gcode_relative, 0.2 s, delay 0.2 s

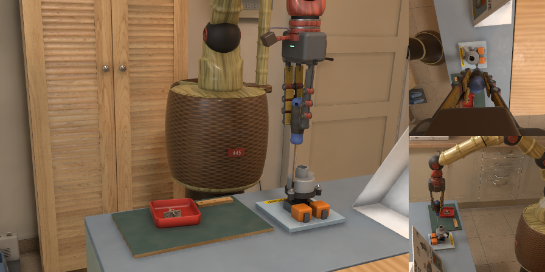R 699 -72 243, -1 2 -100, 100 4 -1, 32. Base. Camera 1520 -568 445, -91 32 -26, 32 95 2

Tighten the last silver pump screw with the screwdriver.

G91 G1 X0.3 Y0.1 Z-4.2 A0.0 B0.1 C-1.1 S21.0
